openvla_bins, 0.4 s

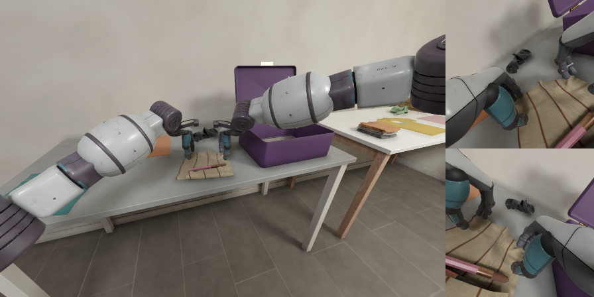R 7 19 763, -12 87 48, -19 -49 85, 42, tips 21 27 153, 30 89 155, 6 89 154. L -158 16 766, 10 86 51, 5 51 -86, 42, tips 21 -27 153, 30 -89 154, 6 -89 154. Base. Head -16 28. Camera 1212, 0 -88 -47

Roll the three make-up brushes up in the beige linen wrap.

128 135 132 128 128 128 89 128 128 128 128 128 128 128 128 128 128 135 132 128 128 128 90 128 128 128 128 128 128 128 128 128 128 128 128 128 128
